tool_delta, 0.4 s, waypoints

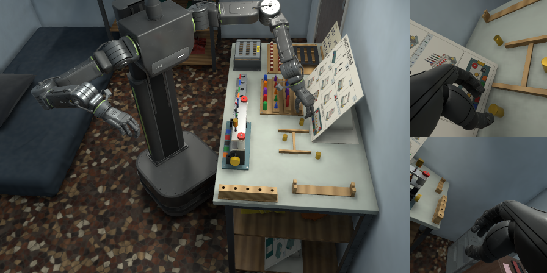R -314 899 883, 30 94 -16, 84 -34 -43, 21, tips 13 22 105, 20 56 105, 6 57 105, -8 34 55, -18 32 50. L 339 1120 1174, -1 100 0, -67 0 74, 34, tips 13 -16 105, 20 -63 106, 5 -63 105, -9 -34 55, -18 -33 50. Base. Camera 1190, -5 72 69, 100 7 0

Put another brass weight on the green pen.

R500500500500500500501t500500500i500500500m500501500r500500500l499500499 L496500533500499498499t500500500i500500500m500500500r500500500l500500500 B500500500
